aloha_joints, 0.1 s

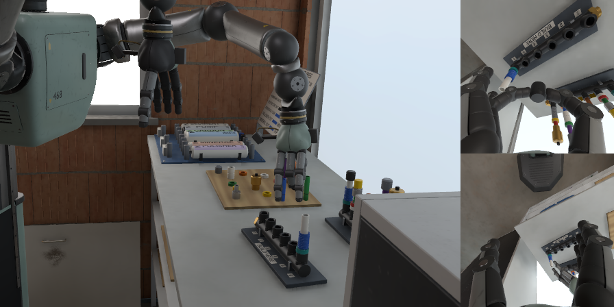R joints 141 25 -103 126 -68 43 104, 361 -66 360, 0 0 -100, 0 100 0, 126, tips 0 -75 145, 23 74 147, 0 74 147, -23 74 147. L joints 106 16 -110 76 -70 13 52, 647 79 185, 14 -7 -99, 16 99 -5, 19, tips 0 20 129, 23 -78 145, 0 -16 130, -23 -78 145. Torso joints 799. Base. Camera 711 -1074 573, -18 95 -27, 98 20 4
[1.844, 0.280, -1.927, 1.331, -1.223, 0.232, 0.915, 0.15, 0.000, 0.020, 0.129, 0.023, -0.078, 0.145, 0.000, -0.016, 0.130, -0.023, -0.078, 0.145, 2.469, 0.437, -1.792, 2.207, -1.195, 0.747, 1.824, 1.00, 0.000, -0.075, 0.145, 0.023, 0.074, 0.147, 0.000, 0.074, 0.147, -0.023, 0.074, 0.147, 0.799, 0.000, 0.000, 0.000]

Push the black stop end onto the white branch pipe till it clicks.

[1.841, 0.142, -1.939, 1.178, -1.215, 0.289, 0.836, 0.03, 0.000, 0.014, 0.126, 0.023, -0.078, 0.145, 0.000, -0.006, 0.125, -0.023, -0.078, 0.145, 2.469, 0.438, -1.792, 2.207, -1.195, 0.748, 1.824, 1.00, 0.000, -0.075, 0.145, 0.023, 0.074, 0.147, 0.000, 0.074, 0.147, -0.023, 0.074, 0.147, 0.799, 0.000, 0.000, 0.000]
